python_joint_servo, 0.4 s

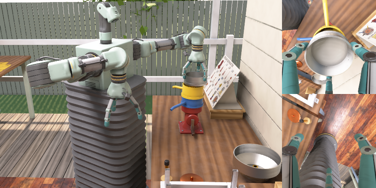R joints 126 70 -110 130 -109 114 -5, 341 -327 349, 0 0 -100, -90 -44 0, 142, tips 0 -81 147, 70 41 147, -70 41 147. L joints 92 63 -71 118 -132 138 104, 404 328 347, 0 0 -100, -17 99 0, 116, tips 0 68 147, 56 -32 147, -57 -32 147. Torso joints 374. Base. Camera 986 -1193 861, -50 79 -36, 85 53 -1
right.servo_j([2.206, 1.217, -1.915, 2.271, -1.903, 1.993, -0.089])
right.gripper.move(0.142)
right.move_thumb(0.000, -0.081, 0.147)
right.move_index(0.070, 0.041, 0.147)
right.move_middle(-0.070, 0.041, 0.147)
left.servo_j([1.606, 1.107, -1.240, 2.056, -2.297, 2.403, 1.807])
left.gripper.move(0.116)
left.move_thumb(0.000, 0.068, 0.147)
left.move_index(0.056, -0.032, 0.147)
left.move_middle(-0.057, -0.032, 0.147)
torso.move(0.374)
base.move(0.000, 0.000, 0.000)

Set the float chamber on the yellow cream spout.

right.servo_j([2.205, 1.217, -1.916, 2.270, -1.903, 1.993, -0.090])
left.servo_j([1.566, 1.153, -1.218, 2.119, -2.282, 2.377, 1.837])
left.gripper.move(0.101)
left.move_thumb(0.000, 0.057, 0.148)
left.move_index(0.041, -0.024, 0.148)
left.move_middle(-0.042, -0.023, 0.148)
